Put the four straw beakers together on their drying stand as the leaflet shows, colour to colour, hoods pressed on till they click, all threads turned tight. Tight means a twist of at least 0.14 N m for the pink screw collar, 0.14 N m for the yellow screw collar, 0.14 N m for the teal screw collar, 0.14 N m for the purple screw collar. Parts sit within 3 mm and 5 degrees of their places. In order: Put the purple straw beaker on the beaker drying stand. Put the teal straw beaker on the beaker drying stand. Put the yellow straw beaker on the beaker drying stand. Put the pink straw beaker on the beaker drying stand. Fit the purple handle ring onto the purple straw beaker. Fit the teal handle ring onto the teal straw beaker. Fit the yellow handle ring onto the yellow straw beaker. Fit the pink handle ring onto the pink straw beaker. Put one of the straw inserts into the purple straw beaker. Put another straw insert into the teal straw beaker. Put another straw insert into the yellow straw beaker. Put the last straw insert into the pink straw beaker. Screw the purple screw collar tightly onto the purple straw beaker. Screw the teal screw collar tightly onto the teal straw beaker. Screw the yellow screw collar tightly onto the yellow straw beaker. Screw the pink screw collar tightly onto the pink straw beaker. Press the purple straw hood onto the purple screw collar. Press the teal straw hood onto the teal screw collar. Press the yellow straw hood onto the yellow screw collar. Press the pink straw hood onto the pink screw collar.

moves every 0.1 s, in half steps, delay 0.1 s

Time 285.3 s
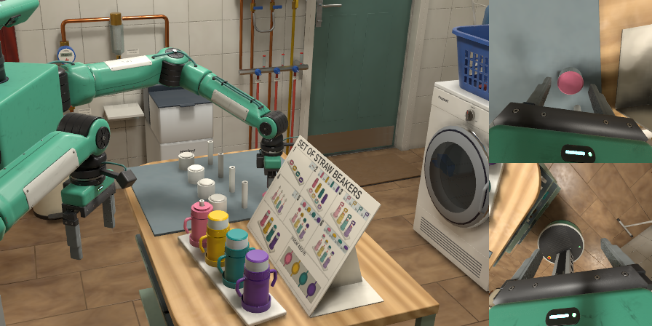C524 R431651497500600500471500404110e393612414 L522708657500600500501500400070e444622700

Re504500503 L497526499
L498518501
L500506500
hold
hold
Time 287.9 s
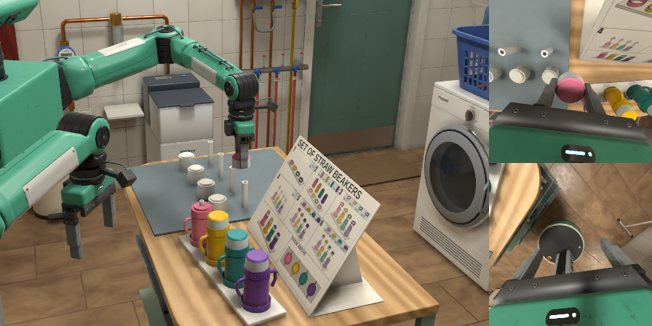C524 R431651497500600500471500404110e393611413 L496669624501600500528500404049e442604700

L430488411498476501500e529484464
L428492412498478501500
L429498413498482501500
L440510426500486500500
L452522440501490502500
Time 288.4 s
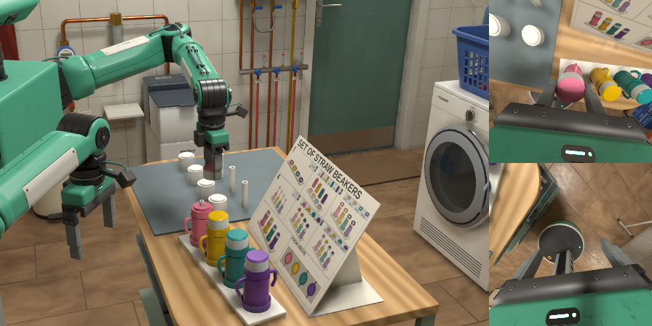C524 R431651497500600500471500404110e393611413 L479669602501600500545500411049e450601690

L469526462498494501500
L485524485498496501500e510506485
L495516498
hold
hold
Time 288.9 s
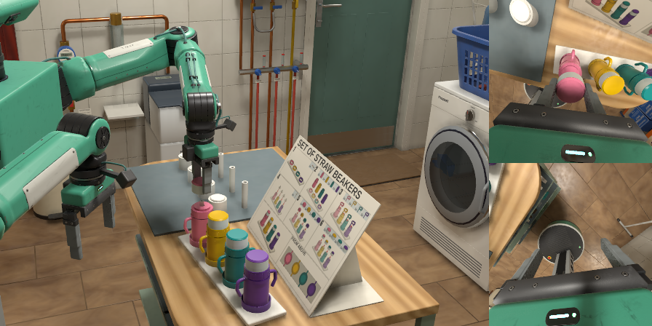C524 R431651497500600500471500404110e393611413 L475674597500600500548500412049e453602686

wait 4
L499500503
hold
hold
hold
L496508502
L496522502
L496534502
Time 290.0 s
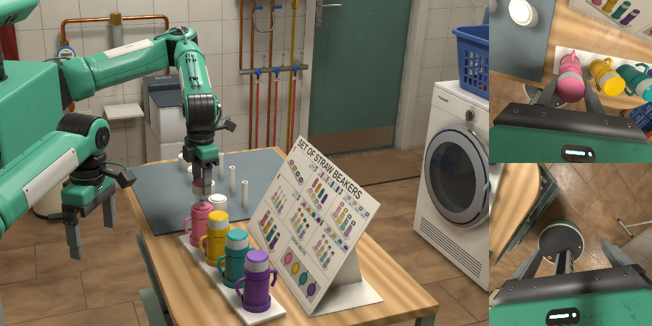C524 R431651497500600500471500404110e393611413 L475675597500600500548500412049e453602686

L498540501
L498534501
L498526501
L498518501
L498516501
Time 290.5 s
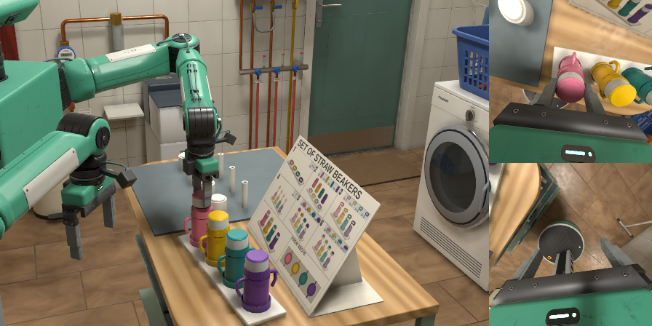C524 R431651497500600500471500404110e393611413 L475684597500600500548500412049e454607685

L498514501
L498514501
L498514501
L498520501
hold
